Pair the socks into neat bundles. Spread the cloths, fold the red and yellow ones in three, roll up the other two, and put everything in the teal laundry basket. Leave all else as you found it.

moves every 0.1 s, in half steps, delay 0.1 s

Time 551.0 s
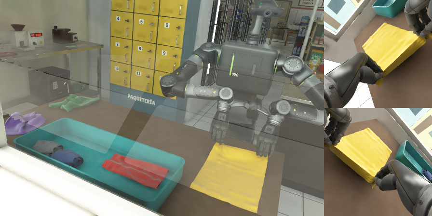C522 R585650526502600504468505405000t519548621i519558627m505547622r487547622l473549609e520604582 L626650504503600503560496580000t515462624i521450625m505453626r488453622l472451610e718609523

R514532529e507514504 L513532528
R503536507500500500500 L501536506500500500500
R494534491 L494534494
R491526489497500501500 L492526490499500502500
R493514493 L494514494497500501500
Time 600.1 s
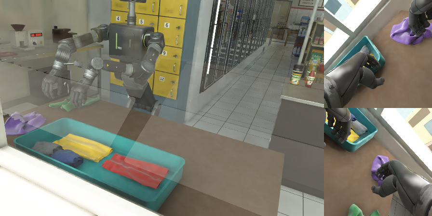C522 R365633590502600505464505407034t515522624i521571625m504571625r487571622l472573609e354583685 L404632567503600504557495582033t515477624i521429626m504429625r487428622l472426609e485597624

B479468500
B484475500
B490484500
B495493500
R504498498
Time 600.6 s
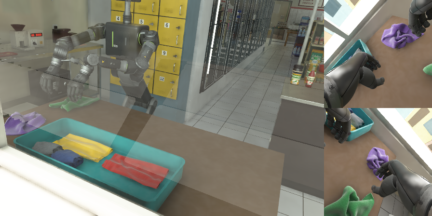C522 R356633605502600505464505407034t515522624i521571625m504571625r487571622l472573609e345583702 L396632582503600504557495582033t515477624i521429626m504429625r487428622l472426609e475597640

hold
hold
hold
hold
hold
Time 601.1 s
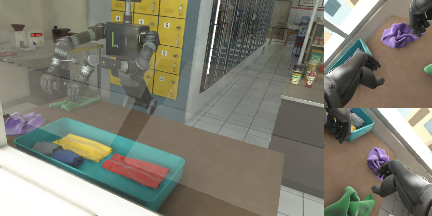C522 R357633605502600505464505407034t515522624i521571625m504571625r487571622l472573609e344583702 L397632581503600504557495582033t515477624i521429626m504429625r487428622l472426609e476597641

hold
hold
hold
hold
R502498518t500497500i500503500m500503500r500503500l500503500 L503498521t500503500i500497500m500497500r500497499l501497500
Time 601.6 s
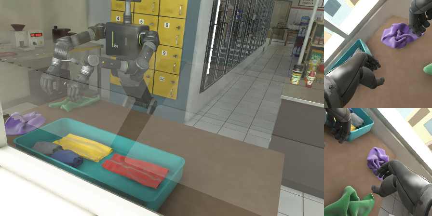C522 R357633605502600505464505407034t515522624i521571625m504571625r487571622l472573609e344583702 L397633581503600504557495582033t515477624i521429626m504429625r487428622l472426609e476597641

R505500539 L506500541
R506504562497498501500 L512504564497500501500r500498500
R510506574 L514504579
R510506582497498501500 L515506592499500502500
R510506582497498501500 L514506589499500502500
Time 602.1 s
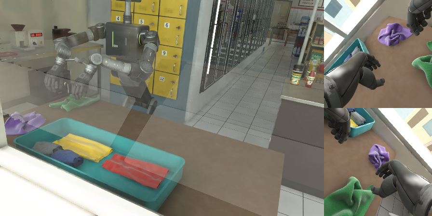C522 R359634617501600503465503406039t515520624i521574625m504574625r487574622l472576609e336586711 L399634595502600503557497582039t515480624i521426626m504426625r487425622l473423609e483603642

R510506582e459508554 L515506588499500502500
R510508582499498502500e461504554 L514506589499500502500
R511506580499496502500 L515506588497500501500
R511506580 L515508588
R509506579498498499500 L515506588499500502500e519520515
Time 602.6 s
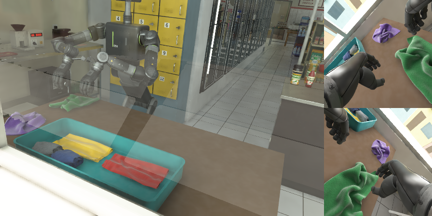C522 R361636638500600501467501406039t515520624i521574625m504574625r487574622l472576609e325589726 L403636618500600500557500582039t515480624i521426626m504426625r487426622l473423609e491611647

R510506582497498501500 L515506588499500502500
R510506582 L515506588
R512506578499498502500 L514506587499500502500
R511506570497498501500 L511506580
R508506563e483496546 L511504570
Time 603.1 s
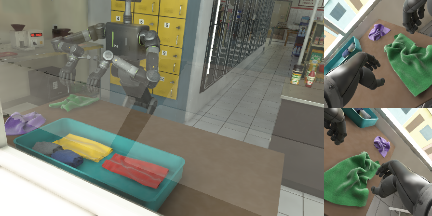C522 R364638659499600498468498405039t515520624i521574625m504574625r487574622l472576609e319591740 L407638641498600499557502582039t515480624i521426626m504426625r487426622l473423609e495617652

R506502548500498500500 L509502552498500499500
R505500532 L508502534
R505502518 L505502518
L503500507
hold
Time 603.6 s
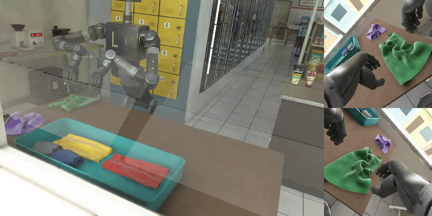C522 R365639668499600497469497405039t515520624i521574625m504574625r487574622l472576609e316591748 L408639651499600498557503582039t515480624i521426626m504426625r487426622l473423609e495621656

hold
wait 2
L501500498
R501498498
L503498499
hold
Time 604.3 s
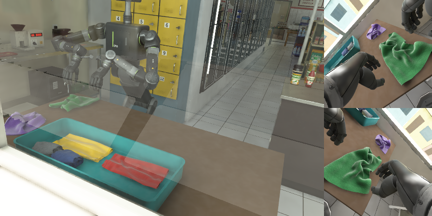C522 R365639668499600498469498405039t515520624i521574625m504574625r487574622l472576609e316591748 L408639650499600498557502582039t515480624i521426626m504426625r487426622l473423609e495621656

hold
R502508501500494500500 L498508503
R501518498500486500500 L493518507499502502500
R501530498500480500500 L485532512
R501538498498474499500 L481538514500502500500
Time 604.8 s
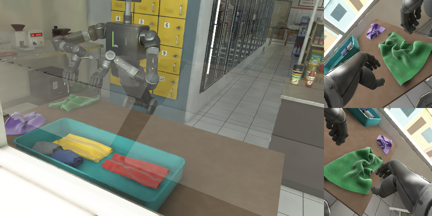C522 R365641667499600498474498404039t515520624i521574625m504574625r487574622l472576609e316591749 L408641651499600498557503582039t515480624i521426626m504426625r487426622l473423609e495622656

R499544497498472499500 L480542515500504500500e495510511
R501542496500472500500 L483544515
R502538497500474500500 L482540512
R502534497500476500500 L485534512502502501500
R499526497497482501500 L489524509
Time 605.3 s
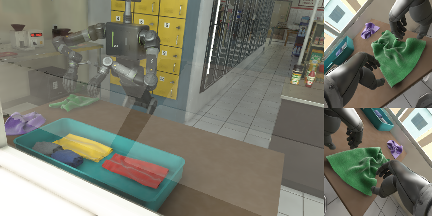C522 R365652666500600498497498400039t515520624i521574625m504574625r487574622l472576609e316593753 L403652654499600497559503581039t515480624i521426626m504426625r487426622l473423609e493625660

R501516498499488502500 L494518506
R503508499500494500500
R503500499
L502498501
hold
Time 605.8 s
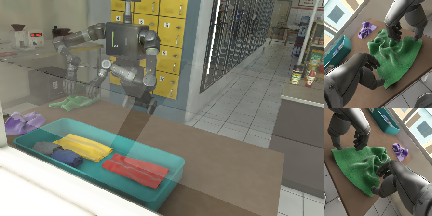C522 R365656666501600497507497400039t515520624i521574625m504574625r487574622l472576609e316593753 L401656656498600498560503580039t515480624i521426626m504426625r487426622l473423609e492627662

L502500501
R502502501 L502504501
R503508499 L502508501
R503510499 L503510499
R504510501 L503510499
R504510501 L502510501
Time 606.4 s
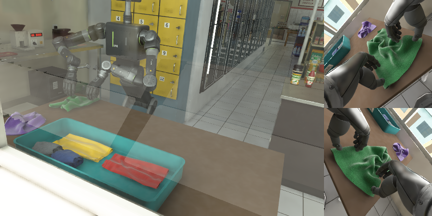C522 R365658666500600497507497400039t515520624i521574625m504574625r487574622l472576609e317594753 L401658656498600498560502580039t515480624i521426626m504426625r487426622l473423609e493627662

R504512501 L502510501
R503510499 L500510500
R503510499 L500510500
R503510499 L502510501
R504510501 L502510501
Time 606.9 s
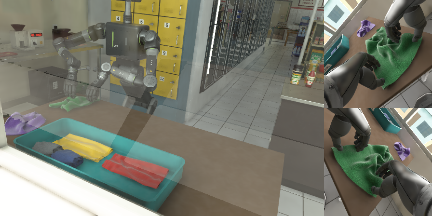C522 R366661666500600497507497400039t515520624i521574625m504574625r487574622l472576609e317596753 L400661656498600498560503580039t515480624i521426626m504426625r487426622l473423609e493628663

R504510501 L502512501
R503510499 L502512501
R500494500 L502496501
hold
Lt501501501
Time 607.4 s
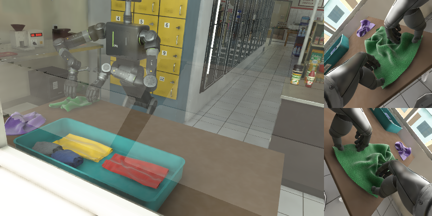C522 R366662666500600497507497400039t515519624i521574625m504574625r487574622l472576609e318597753 L400661656498600498560503580039t515480624i521426626m504426625r487426622l473423609e493628664

hold
hold
Lt501501500m500499501
R500500500
R500502500 L502502501
R502504501 L502504501m500499500
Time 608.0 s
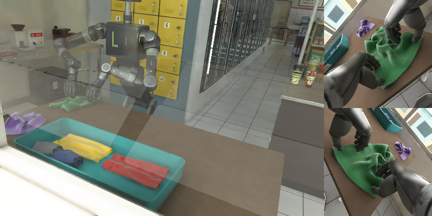C522 R366662666501600497507497400039t515519624i521574625m504574625r487574622l472576609e318596753 L400661656498600498560503580039t515480625i521426626m504426626r487425622l473423609e493628664

R503506499
R503506499 Lt500502500
R500508500 L503504499
Lm500499500
Rt501501501i500501501
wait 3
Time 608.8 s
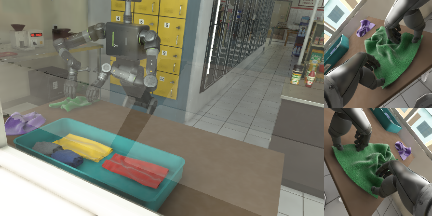C522 R366663666501600497507497400040t515519625i521574626m504574625r487574622l472576609e318597753 L400662656498600498560503580039t515480624i521426626m504426625r487425622l473423609e494628664

Rt501506500i500494500m500495501r500495500l500495500 Lt500496500i500506500m500504500r500505500l500504500
R502506501 L500504500
Ri500493500m500495500r500495500 L500506500t500495500i500506500m500505500r500506500l500504500
R500506500t500506499i500493499m500494499r500495500l500495500 Lt500495500i500506500m500504501r500506500l500504500
Rt500506500i500493500m500494500r500495500l500495500 L503504499i500506500m500504501r500506500l500504500
Ri500494500m500495500r500495500l500495500 Lt500495500i500507500m500504500r500506500l500505500
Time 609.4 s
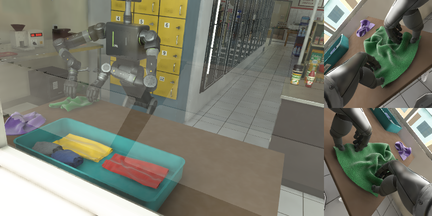C522 R366663666500600497507497400028t515524625i521566626m504568625r487568622l472570609e318597753 L400662656498600498560503580029t515477624i521433626m504432625r487432622l473428609e493628664

Rt500505500i500494500m500495500r500495500l500494500 Lt500495500i500507500m500505500r500506499l500505500
Rt500506500i500493500m500494500r500495500l500494500 L501506498t500495500i500507500m500505500r500506499l500505500
Rt500506500i500493500m500495500r500495500l500494500 Lt500494500i500507500m500504501r500506500l500505500
Rt500506500i500493500m500495500r500495500l500494500 Li500508499m500504500r500505500l500505500
Rt501506500i500492499m500495500r500495500l501494500 Lt501494500i500508499m500505500r500505500l500505500
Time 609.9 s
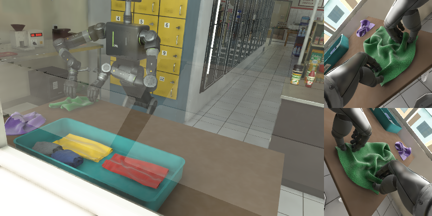C522 R366663666501600497507497400012t514531625i521557626m504559625r487560622l472561609e318597753 L400662656498600498560503580015t514471625i521443626m504439625r487441622l473436609e493628664

Rt501507499i500492498m500495500r500495500l501494500 Lt501493499i500508498m500505500r500506500l500505500
Rt501504499i500493498m500494500r500494500l500494500 Lt501497499m500505500r501506500l500505500
Rt501503499i500496499m500494499r500494500l500494500 L503504499m500506499r501506500l500506500
Rm500493499r500494500 Li500501499m500506499r500506499l500506500
Rt501510498i499494498m500497499 L503506499m500506500l500506500
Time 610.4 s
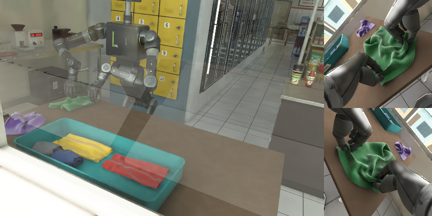C522 R366663665501600497507497400005t515532625i522552626m504553626r487551622l472551610e318597753 L400662656498600498560503580009t515471625i521450626m504445626r488448622l472444609e493628664

Rt502524492i498487495m501495497 Lm500506500l500505500
Rt504537484i497480491m501491494 L502506501500500500500t501490498i499504499m500502498
Rt505541480i497478489m501489494 Lt502476493i498511496m501506496
Lt504464485i498518492m501509494
L503504499t505461482i498520490m501511494
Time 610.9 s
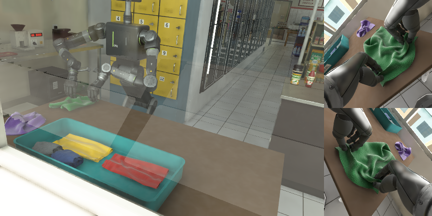C522 R366663666501600497507497400002t514534625i522550626m503552626r487548622l472549610e318597753 L400662656498600498560503580006t515469625i521449626m504447626r487453621l472451610e494628664

Li499520490m501512494
Ri497477489 Lt505463482i499521490
L503506499t505463482m500513494
Rm502488494
Lt505462482i498522490
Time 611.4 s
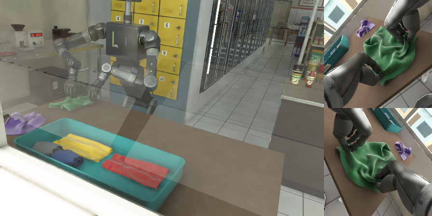C522 R366663666501600497507497400002t514534625i521551626m503552626r487548622l472549610e318597753 L400662656498600498560503580004t515467624i520450626m506447626r487453621l472451610e494628664

hold
Rt505540480 L503506499i498522489
Lt505461481m500513493
hold
Lm502513494
